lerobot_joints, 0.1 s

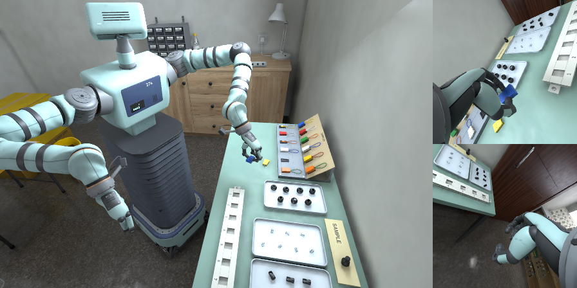R joints 66 96 -60 120 81 -69 83, 505 -360 163, 0 0 -100, 98 -17 0, 16, tips 14 19 91, 14 60 92, 5 36 62. L joints 105 51 -106 100 71 -58 110, 590 113 100, 1 -8 -100, -100 -2 0, 8, tips 15 -24 90, 15 -52 92, 5 -37 54. Torso joints 204. Base. Camera 929 -435 688, -54 57 -62, 76 65 -6
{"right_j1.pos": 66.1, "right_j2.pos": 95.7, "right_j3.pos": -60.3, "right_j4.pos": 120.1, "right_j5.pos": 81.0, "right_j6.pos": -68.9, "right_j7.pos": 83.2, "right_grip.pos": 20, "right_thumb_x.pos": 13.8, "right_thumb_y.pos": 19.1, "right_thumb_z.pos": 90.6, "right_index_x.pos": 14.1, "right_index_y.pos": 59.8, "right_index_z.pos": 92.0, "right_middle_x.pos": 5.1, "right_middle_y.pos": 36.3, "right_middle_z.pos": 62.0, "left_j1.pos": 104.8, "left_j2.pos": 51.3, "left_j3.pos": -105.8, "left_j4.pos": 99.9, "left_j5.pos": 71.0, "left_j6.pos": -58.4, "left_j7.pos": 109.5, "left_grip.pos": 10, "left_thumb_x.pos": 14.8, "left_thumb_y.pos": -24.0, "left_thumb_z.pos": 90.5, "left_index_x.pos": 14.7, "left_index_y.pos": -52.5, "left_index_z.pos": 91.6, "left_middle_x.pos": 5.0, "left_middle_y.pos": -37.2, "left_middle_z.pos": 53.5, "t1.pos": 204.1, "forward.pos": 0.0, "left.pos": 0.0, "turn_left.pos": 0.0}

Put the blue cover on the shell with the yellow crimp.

{"right_j1.pos": 66.1, "right_j2.pos": 95.7, "right_j3.pos": -60.3, "right_j4.pos": 120.1, "right_j5.pos": 81.0, "right_j6.pos": -68.9, "right_j7.pos": 83.3, "right_grip.pos": 21, "right_thumb_x.pos": 13.8, "right_thumb_y.pos": 19.2, "right_thumb_z.pos": 90.6, "right_index_x.pos": 14.0, "right_index_y.pos": 59.8, "right_index_z.pos": 92.0, "right_middle_x.pos": 5.1, "right_middle_y.pos": 36.3, "right_middle_z.pos": 62.1, "left_j1.pos": 104.1, "left_j2.pos": 54.7, "left_j3.pos": -104.9, "left_j4.pos": 99.8, "left_j5.pos": 71.4, "left_j6.pos": -49.8, "left_j7.pos": 94.6, "left_grip.pos": 0, "left_thumb_x.pos": 15.7, "left_thumb_y.pos": -34.4, "left_thumb_z.pos": 85.9, "left_index_x.pos": 16.9, "left_index_y.pos": -41.9, "left_index_z.pos": 86.1, "left_middle_x.pos": 5.0, "left_middle_y.pos": -36.7, "left_middle_z.pos": 54.2, "t1.pos": 204.2, "forward.pos": -0.1, "left.pos": 0.0, "turn_left.pos": 0.0}
